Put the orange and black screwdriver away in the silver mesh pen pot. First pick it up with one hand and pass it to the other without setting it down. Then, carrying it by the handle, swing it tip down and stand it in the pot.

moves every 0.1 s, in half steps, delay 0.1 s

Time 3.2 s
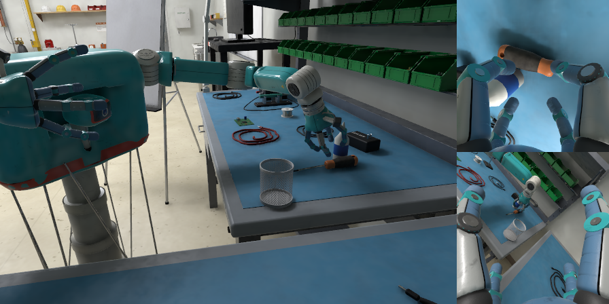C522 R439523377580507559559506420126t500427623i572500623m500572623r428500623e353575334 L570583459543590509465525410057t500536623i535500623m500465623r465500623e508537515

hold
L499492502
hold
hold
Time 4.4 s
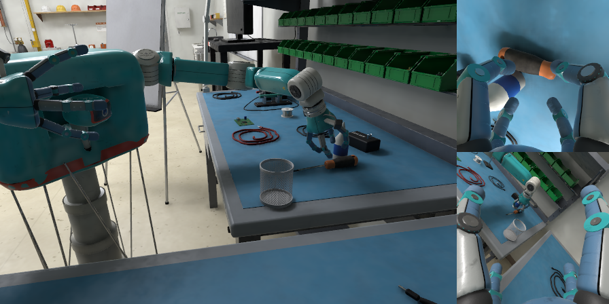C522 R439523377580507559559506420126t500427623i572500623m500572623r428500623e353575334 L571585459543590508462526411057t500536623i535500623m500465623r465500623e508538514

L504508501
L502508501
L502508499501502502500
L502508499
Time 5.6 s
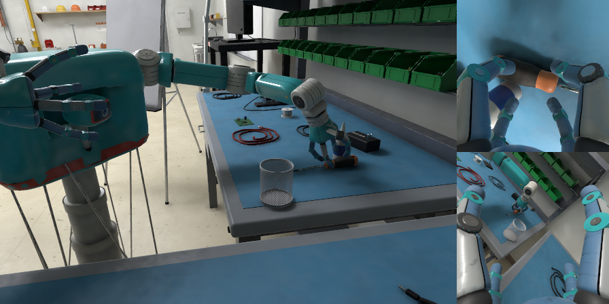C522 R439523377580507559559506420126t500427623i572500623m500572623r428500623e353575334 L573592458543590508460527412057t500536623i535500623m500465623r465500623e507541512

L498508501
L500508500
L500508500
L500508500
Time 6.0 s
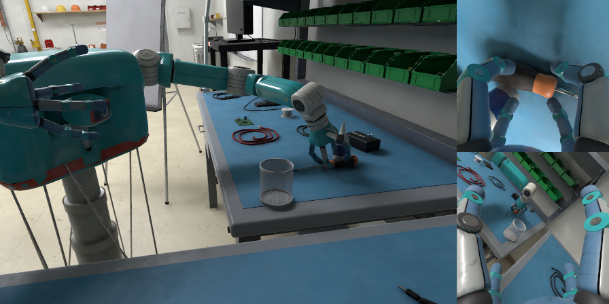C522 R439523377580507559559506420126t500427623i572500623m500572623r428500623e353575334 L573595458543590508460527412057t500536623i535500623m500465623r465500623e507542511

L500508500
L498508501t500498500i499500500m500501500r501500500
L498496501t500489499i490500500m500510500r509500500
Lt500488500i488500500m500512500r511500501
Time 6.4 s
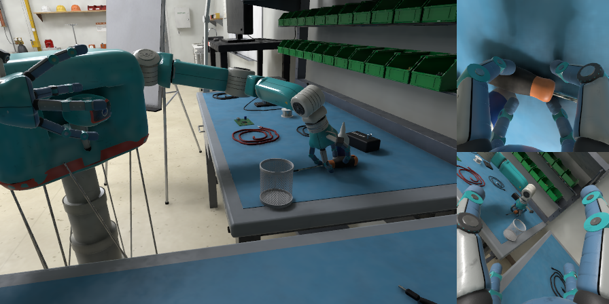C522 R438523377580507559559506420126t500427623i572500623m500572623r428500623e353575334 L573596458542590508460527412053t500533623i533500623m500467623r467500623e507542511

L501496502t500488500i488500500m500512500r511500501
Lt500488500i488500500m500512500r497500500
Lt500497499i498500499m500503499r503500498
Li496500498m500504498r508500497
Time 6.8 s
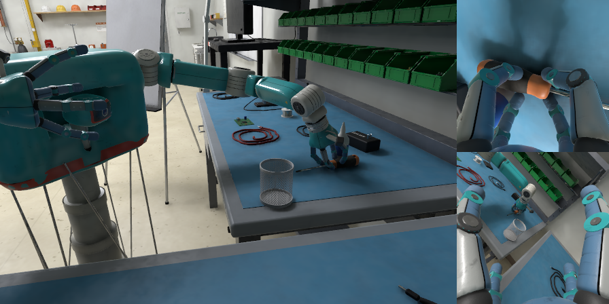C522 R438523377580507559559506420126t500427623i572500623m500572623r428500623e353575334 L573596458543590508460527412032t500521624i524500624m500476624r471500623e507542511

Lt500494496i489500494m500512494r516500495
Lt500481489i471500484m500528484r530500485
Lt500476485i464500476m500534477r535500479
L498498501t500479488i467500480m500532480r531500483
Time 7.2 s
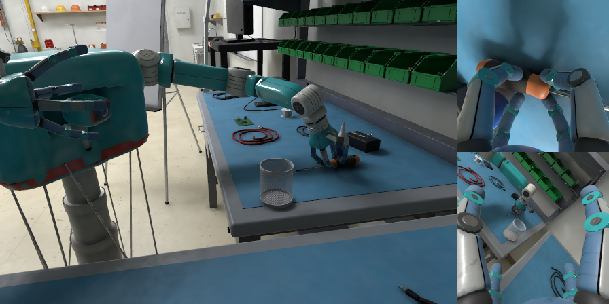C522 R438523377580507559559506420126t500427623i572500623m500572623r428500623e353575334 L573595458543590508460527412021t500517620i518500620m500482621r481500620e507542511

Li476500484m500525483r526500484
L500504500t500493497i492500498m500514493r510500496
L501504502t500492497i491500497
L501506502t500508507i512500510m500491508r489500509
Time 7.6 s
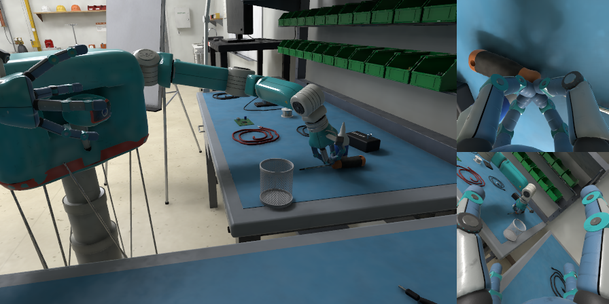C522 R438523377580507559559506420126t500427623i572500623m500572623r428500623e353575334 L573595458543590508460527412003t500508617i504500614m500492616r495500615e507542511

Lt500507506i511500509m500492507r490500508
L501510502502500499500t500501502i502500503m500501502r500500502
L503514503t500492496i493500497m500508497r512500494
Lt500490494i490500495m500510495r515500491
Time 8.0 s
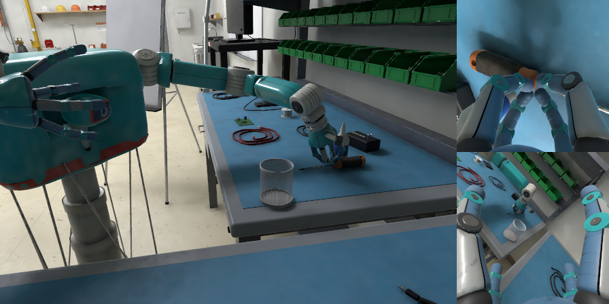C522 R438523377580507559559506420126t500427623i572500623m500572623r428500623e353576334 L573595458544590508461528412005t500511620i507500618m500492618r492500619e507542511

Lt500492496i489500495m500511495r512500493
Lt500499500i495500499m500504500r506500498
Lt500503502i501500502m500498502r500500501
L503514505
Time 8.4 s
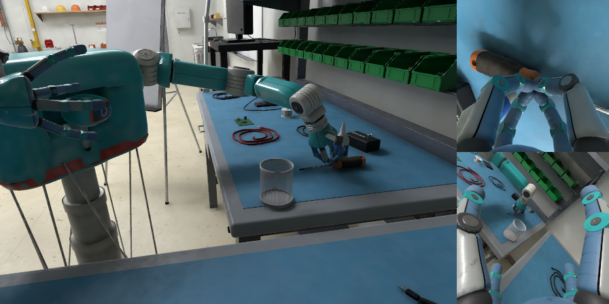C522 R438523377580507559559506420126t500427623i572500623m500572623r428500623e353576334 L573595458544589508461527412002t500509620i507500618m500493618r492500619e507542511

Lt500504502i504500503m500495503r497500502
L503514505501500502500t500499500i499500501m500500502r503500499
Lt500497499i498500500m500501501r505500498
Lt500496498i497500500m500502500r507500497
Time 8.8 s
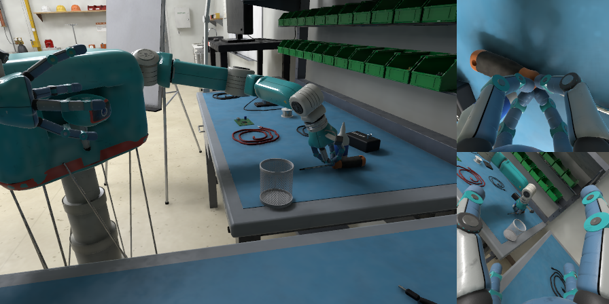C522 R438523377580507559559506420126t500427623i572500623m500572623r428500623e353576334 L573595458544590508460527412003t500510621i507500618m500493618r492500620e507542511

Lt500496498i496500499r506500496
Lt500499500i500500501m500499502r503500499
Lt500502501i503500503m500496503r499500500
Lt500503501m500495503
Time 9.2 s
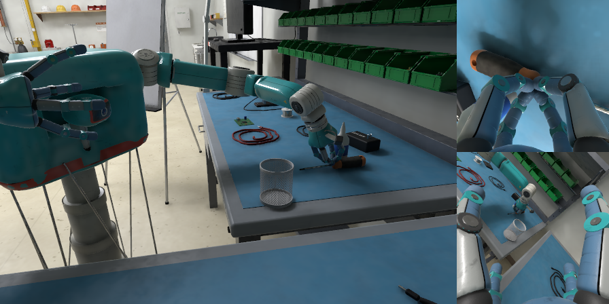C522 R438523377580507559559506420126t500427623i572500623m500572623r428500623e353576334 L573595458544590508460527412003t500510621i507500618m500493618r492500621e507542511

Lt500499499i499500501m500499501r504500498
Lt500497498i498500500m500501500r506500497
Lt500496499i497500500m500502500r507500497
Lt500499500i500500501m500499501r504500498
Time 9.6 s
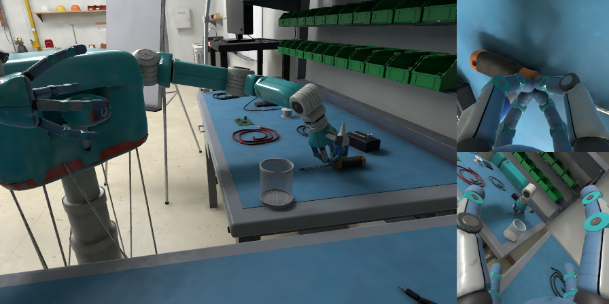C522 R438523377580507559559506420126t500427623i572500623m500572623r428500623e353576334 L573595458544590508460527412003t500509620i507500618m500493618r492500620e507542511

Lt500502501i503500503m500496503r500500501
Lt500502501i504500503m500495503
Lt500499499i501500501m500498501r503500498
Lt500497499i500500501m500499501r505500497
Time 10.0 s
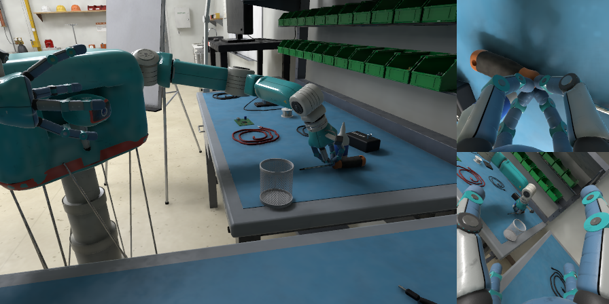C522 R438523377580507559559506420126t500427623i572500623m500572623r428500623e353576334 L573595458544590508460527412004t500511621i507500618m500493618r491500621e507542511

Lt500496498i498500500m500501500r506500496
Lt500499500i501500501m500498502r503500498
hold
Lt500502501i504500503m500495503r500500501
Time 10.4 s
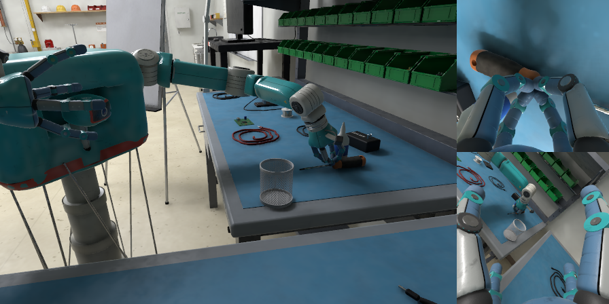C522 R438523377580507559559506420126t500427623i572500623m500572623r428500623e353575334 L573595458544590508460527412003t500509621i507500618m500493618r492500621e507542511

Lt500500499i501500502m500498502r503500499
hold
Lr504500498
Lt500499500
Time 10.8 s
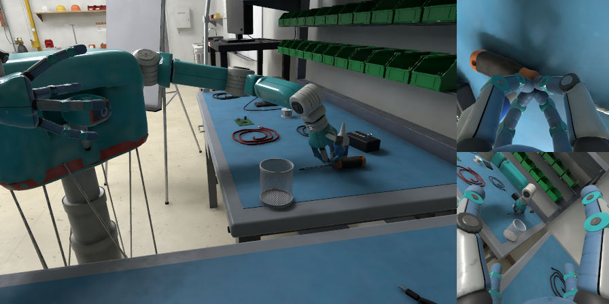C522 R438523377580507559559506420126t500427623i572500623m500572623r428500623e353575334 L573595458544590508460527412004t500510620i507500618m500493618r491500621e507542511

hold
hold
hold
hold
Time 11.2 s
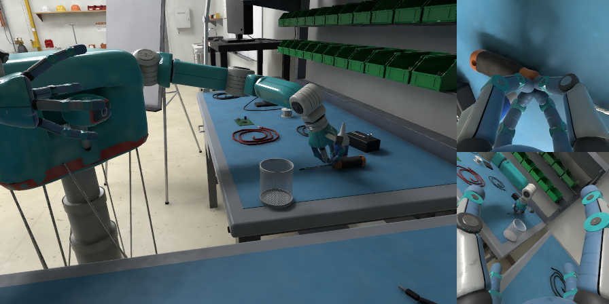C522 R438523377580507559559506420126t500427623i572500623m500572623r428500623e353575334 L573595458544590508460527412003t500510621i507500618m500493618r491500621e507542511

Lm500497502
hold
Li502500502
hold
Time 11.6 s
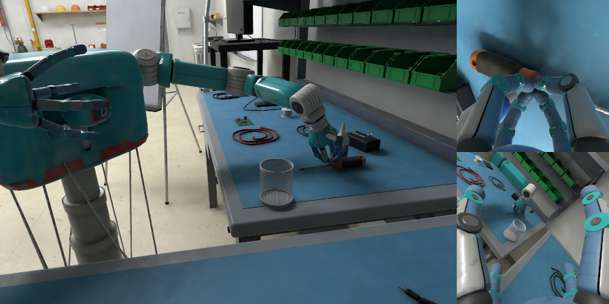C522 R438523377580507559559506420126t500427623i572500623m500572623r428500623e353575334 L573595458544590508460527412003t500510621i507500618m500493618r491500621e507542511

hold
hold
hold
hold
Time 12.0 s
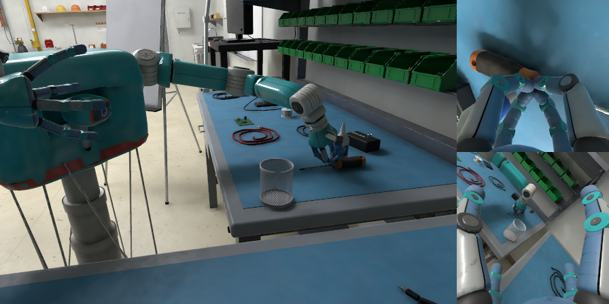C522 R438523377580507559559506420126t500427623i572500623m500572623r428500623e353575334 L573595458544590508460527412003t500510621i507500618m500493618r491500621e507542511

hold
hold
hold
hold
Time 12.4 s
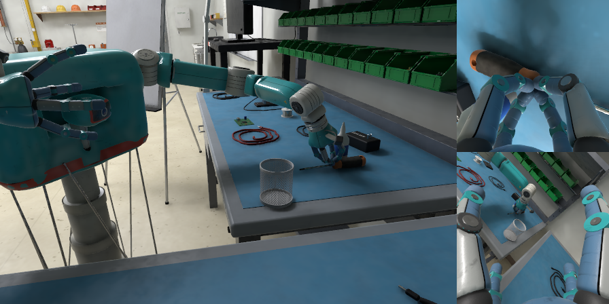C522 R438523377580507559559506420126t500427623i572500623m500572623r428500623e353575334 L573595458544590508460527412003t500510621i507500618m500493618r491500621e507542511

hold
hold
hold
hold
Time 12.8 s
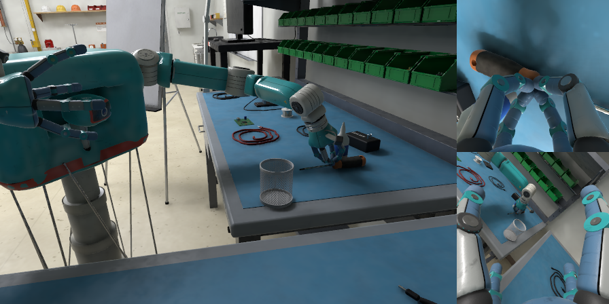C522 R438523377580507559559506420126t500427623i572500623m500572623r428500623e353575334 L573595458544590508460527412003t500510621i507500618m500493618r491500621e507542511

hold
hold
hold
hold
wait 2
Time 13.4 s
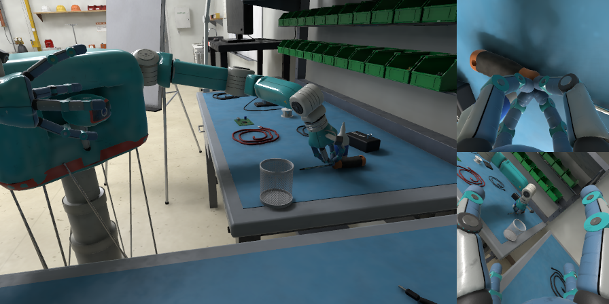C522 R438523377580507559559506420126t500427623i572500623m500572623r428500623e353575334 L573595458544590508460527412003t500510621i507500618m500493618r491500621e507542511

Li503500502m500496502
hold
hold
hold
Li502500502m500497502
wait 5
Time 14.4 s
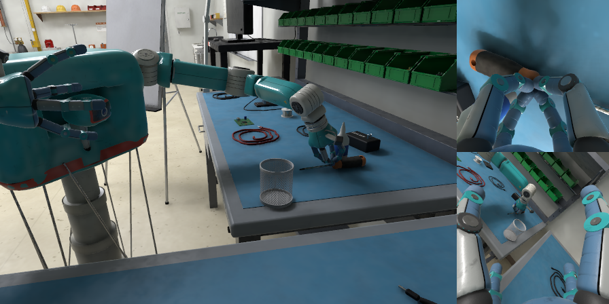C522 R438523377580507559559506420126t500427623i572500623m500572623r428500623e353575334 L573595458544590508460527412004t500510621i507500618m500492617r492500621e507542511

hold
hold
hold
hold
hold
hold
hold
hold
Lm500498502
hold
hold
hold
hold
Li501500502
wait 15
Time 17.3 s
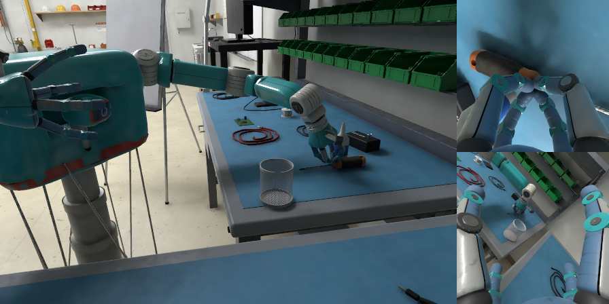C522 R438523377580507559559506420126t500427623i572500623m500572623r428500623e353575334 L573595458544590508460527412004t500510621i507500618m500492617r492500621e507542511

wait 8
Lm500499502
hold
hold
hold
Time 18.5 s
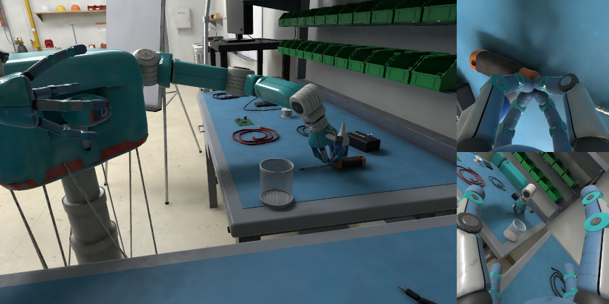C522 R438523377580507559559506420126t500427623i572500623m500572623r428500623e353575334 L573595458544590508460527412004t500510621i507500618m500492618r492500621e507542511

hold
hold
hold
hold
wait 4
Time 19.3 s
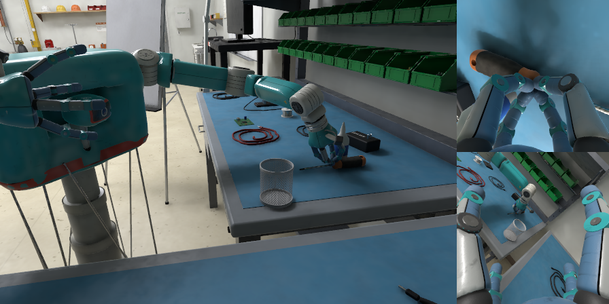C522 R438523377580507559559506420126t500427623i572500623m500572623r428500623e353575334 L573595458544590508460527412004t500510621i507500618m500492618r492500621e507542511

hold
hold
hold
Li500500502
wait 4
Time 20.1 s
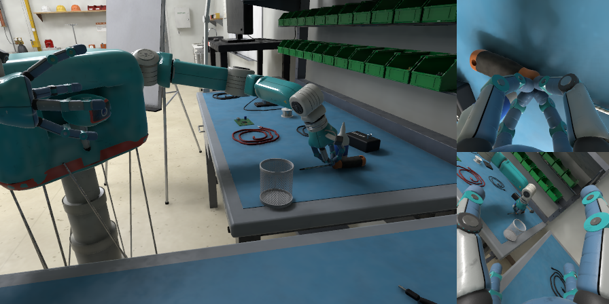C522 R438523377580507559559506420126t500427623i572500623m500572623r428500623e353575334 L573595458544590508460527412004t500510621i507500618m500492618r492500621e507542511

hold
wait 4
Li501500501
hold
hold
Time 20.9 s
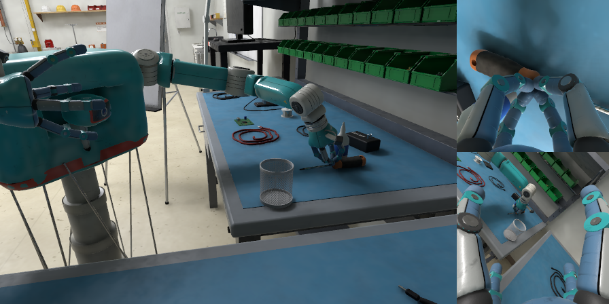C522 R438523377580507559559506420126t500427623i572500623m500572623r428500623e353575334 L573595458544590508460527412004t500510621i507500618m500492618r492500621e507542511

hold
hold
hold
hold
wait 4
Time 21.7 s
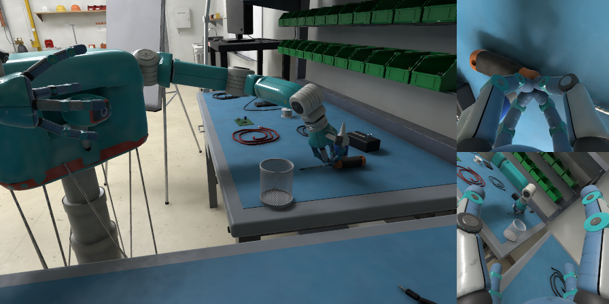C522 R438523377580507559559506420126t500427623i572500623m500572623r428500623e353575334 L573595458544590508460527412004t500510621i507500618m500492618r492500621e507542511

hold
hold
hold
hold
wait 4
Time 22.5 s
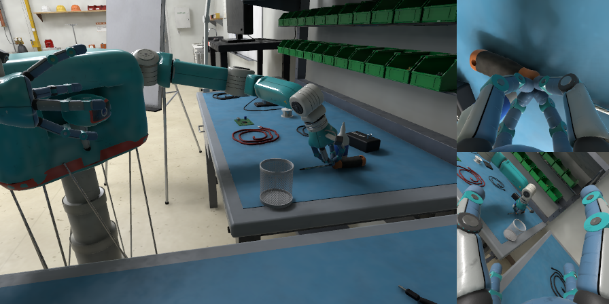C522 R438523377580507559559506420126t500427623i572500623m500572623r428500623e353575334 L573595458544590508460527412004t500510621i507500618m500492618r492500621e507542511

hold
hold
hold
hold
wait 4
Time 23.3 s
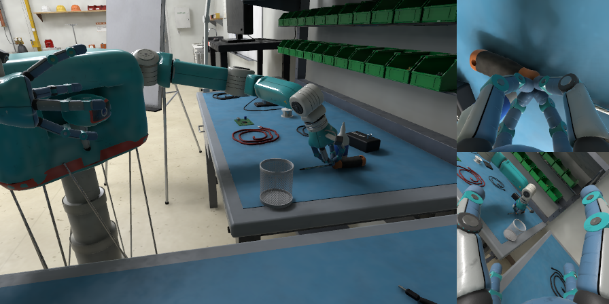C522 R438523377580507559559506420126t500427623i572500623m500572623r428500623e353575334 L573595458544590508460527412004t500510621i507500618m500492618r492500621e507542511

hold
hold
hold
hold
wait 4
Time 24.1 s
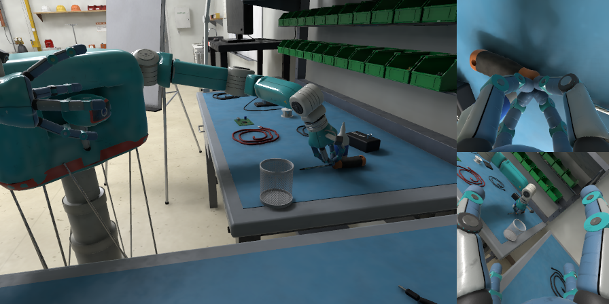C522 R438523377580507559559506420126t500427623i572500623m500572623r428500623e353575334 L573595458544590508460527412004t500510621i507500618m500492618r492500621e507542511

hold
hold
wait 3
L495506503501504504500i501500502m500498502r502500498
L486502502502508508500t500504501i506500503m500493503r497500500
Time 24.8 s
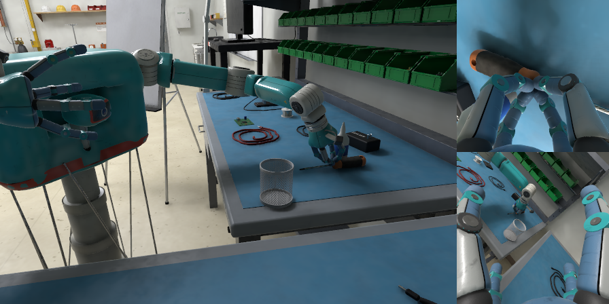C522 R438523377580507559559506420126t500427623i572500623m500572623r428500623e353576334 L573595458544590508460527413004t500510621i507500618m500492618r492500621e507542512

L475498500503512510500t500509502i512500504m500487504r490500502
L468498496503514512500t500512502i514500504m500486504r487500503
L470496495503514512500r489500502
L474500496503512510500m500495502
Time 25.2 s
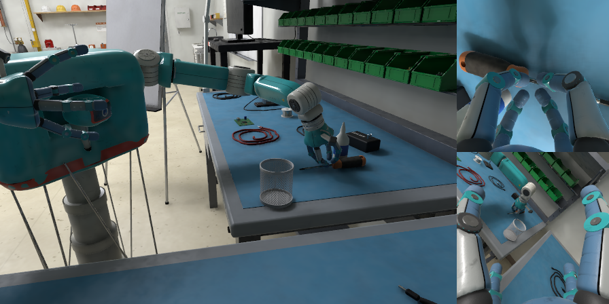C522 R439523377580507559559506420126t500427623i572500623m500572623r428500623e353575334 L567595457538592506450526417025t500519623i519500622m500480622r483500623e507541514

L483504498502510508500i502500500
L490504501502506506500
L494502500m500501500
Li499500500
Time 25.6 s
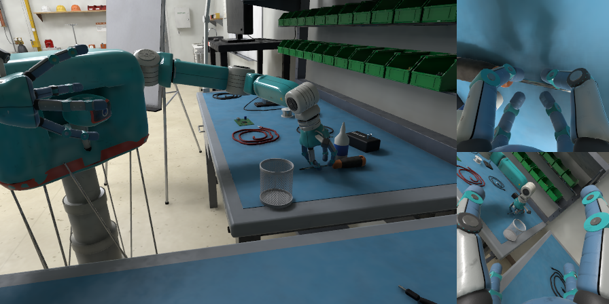C522 R439523377580507559559506420126t500427623i572500623m500572623r428500623e353575334 L564596457533594506444524421031t500522623i522500623m500477624r479500623e507542514

hold
hold
L500500500
L500504500498502499500
L499508502
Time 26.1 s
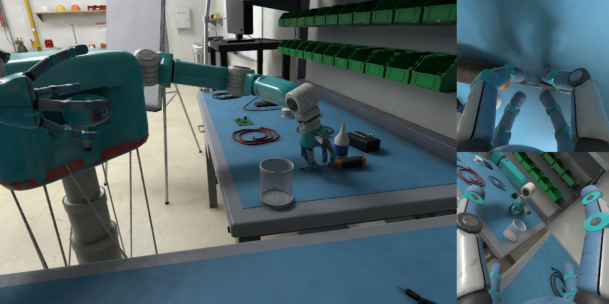C522 R439523377580507559559506420126t500427623i572500623m500572623r428500623e353575334 L564597456533594505443524421031t500522623i522500623m500478624r479500623e507542514

L499508502
L498498501
L499496502t500501501
hold
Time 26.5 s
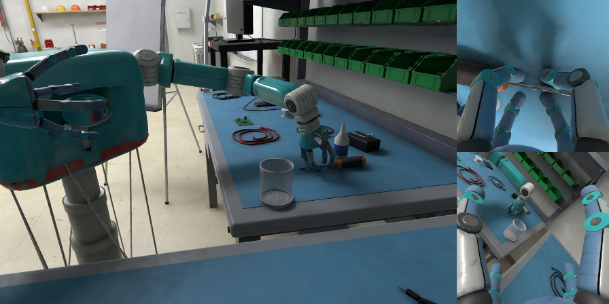C522 R439524377580507559559506420126t500427623i572500623m500572623r428500623e353575334 L564597457534594504443524421030t500521623i522500623m500478624r479500623e507542515

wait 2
L500498500
Lm500502499
Lt500491500i491500500m500510499r509500500
Lt500494499i494500498m500506498r505500498
Lt500485493i479500489m500521489r521500489
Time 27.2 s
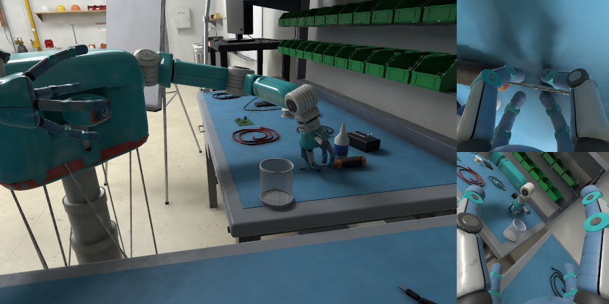C522 R439523377580507559559506420126t500427623i572500623m500572623r428500623e353575334 L564597457534594504443524421022t500518623i519500623m500482623r482500623e507542515

Lt500476484i466500475m500534475r534500475
L498496501t500499502i501500503m500499503r499500503
Lt500508505i506500507m500494507r490500505
Li505500506m500495506
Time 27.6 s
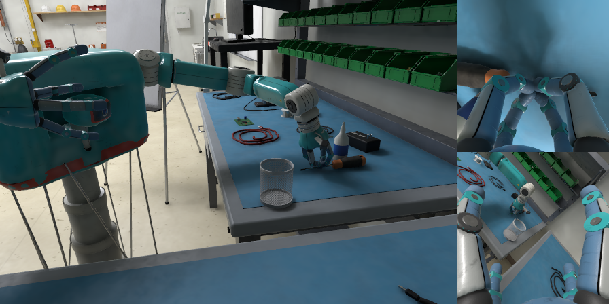C522 R439523377580507559559506420126t500427623i572500623m500572623r428500623e353575334 L564597457534594504443524421003t500509620i508500620m500493619r490500620e507542515

Lt500497498i495500497m500505497r507500497
Lt500482490i478500484m500522484r526500485
Lt500472480i467500469m500533469r538500469
Lt500476481i468500468m500532468r534500468
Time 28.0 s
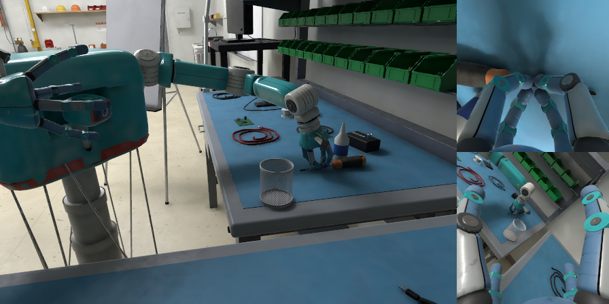C522 R439523377580507559559506420126t500427623i572500623m500572623r428500623e353575334 L564597457534594504443524421000t500508620i506500619m500495619r491500621e507542515

Lt500476480i469500470m500529471r534500467
Li469500469m500529470r534500465
Lt500478483i471500474m500527475r532500470
Lt500483488i477500482m500521483r526500479
L498500501
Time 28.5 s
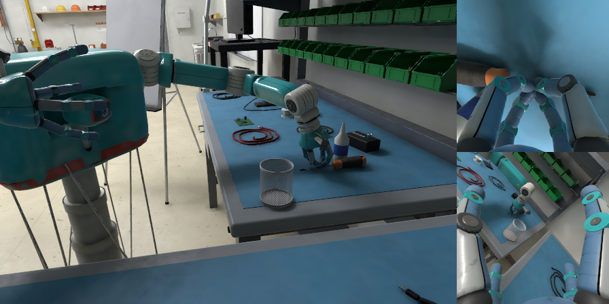C522 R439523377580507559559506420126t500427623i572500623m500572623r428500623e353575334 L564597457534594504443524421000t500508620i506500619m500497618r492500621e507542515

hold
Lm500521483
Lt500482487i475500480m500522481r528500477
Lt500479484i472500476m500525477r531500473
Lt500477481i470500471m500528472r533500468
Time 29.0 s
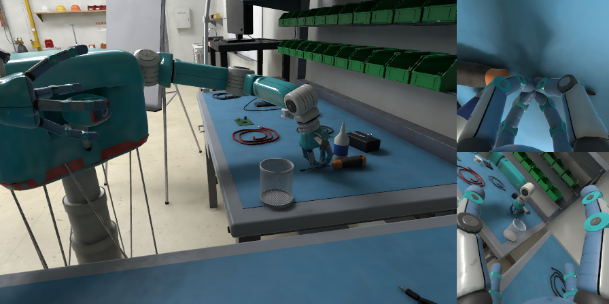C522 R438523377580507559559506420126t500427623i572500623m500572623r428500623e353575334 L564597457534594504443524421000t500508620i506500619m500496618r492500621e507542515

Lt500476480i469500469m500529470r534500465
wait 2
Lt500477480i469500470m500528471r534500466
Lt500484488i478500482m500520483r526500479
Lt500499498i497500497m500501498r506500495
Lt500509503i511500504m500487505r492500502
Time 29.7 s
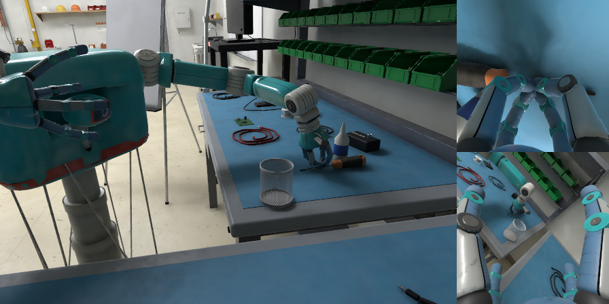C522 R438523377580507559559506420126t500427623i572500623m500572623r428500623e353575334 L564597457534594504443524421000t500508620i506500619m500496618r492500621e507542515

Lt500511503i511500504m500486505r490500502
Lt500512504r488500503
L501498502r493500502
L501500502t500503501r498500501
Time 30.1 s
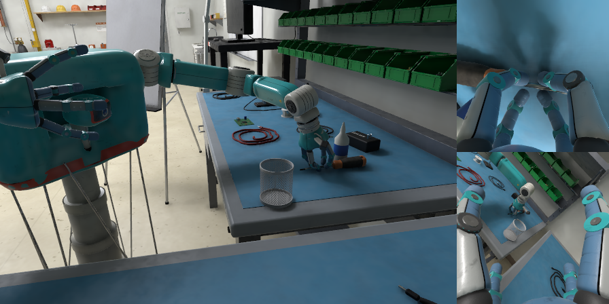C522 R438523377580507559559506420126t500427623i572500623m500572623r428500623e353575334 L564597457534594504443524421021t500518623i517500623m500483623r481500623e507542515

L500502500t500502501
L498504501r501500500
L500506500t500497501i496500500m500505500r504500500
L501508502t500497501r504500500
Lt500497501i496500500m500505500r504500500
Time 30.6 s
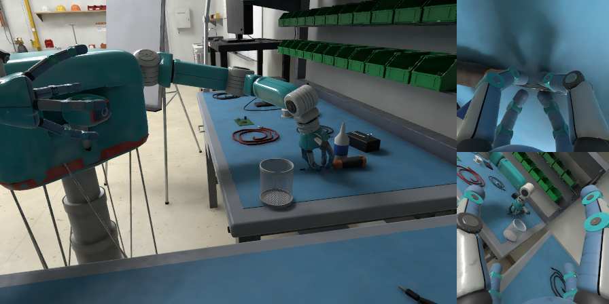C522 R438523377580507559559506420126t500427623i572500623m500572623r428500623e353575334 L564598456534594504443524421015t500514622i515500623m500485623r485500623e507543515

L501508504t500497501i495500500m500505500r504500501
Lt500497501m500505500r504500501
Lt500502501i495500500m500504500r498500501
Li495500500m500500499
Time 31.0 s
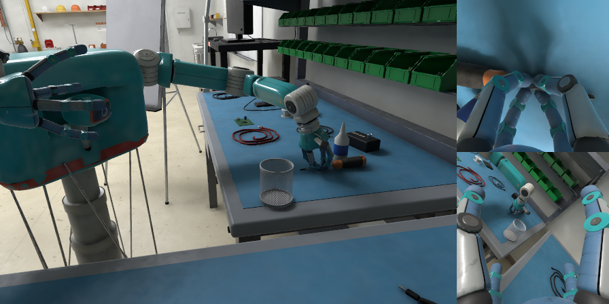C522 R438523377580507559559506420126t500427623i572500623m500572623r428500623e353576334 L564598456534594504443524421009t500511623i511500623m500488624r488500623e507543514

Lt500499499i498500499m500504498r502500499
Lt500486493i481500487m500522486r521500488
Lt500475483i467500471m500536470r535500473
Lt500470476i462500460m500541459r540500461
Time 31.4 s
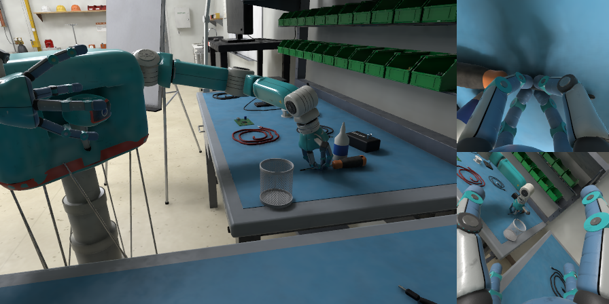C522 R438523377580507559559506420126t500427623i572500623m500572623r428500623e353576334 L564598456534594504443524421004t500509622i508500622m500492622r490500622e507543514

L499504504500500500500i464500463m500538462r538500462
Lt500472476m500537463r537500463
hold
Lr537500464
L497504503
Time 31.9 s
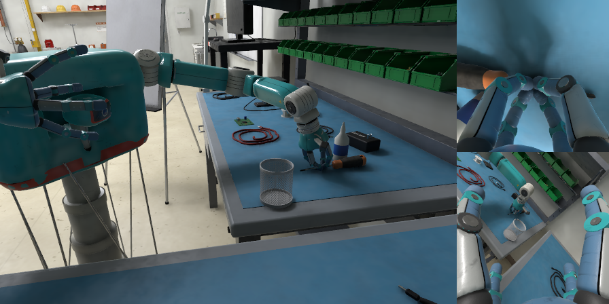C522 R438523377580507559559506420126t500427623i572500623m500572623r428500623e353575334 L564598456534594504443524421003t500508621i507500622m500492622r491500621e507543515

L489502499
L479502497
L467500492t500475479i464500462m500537462r537500463
L460500490
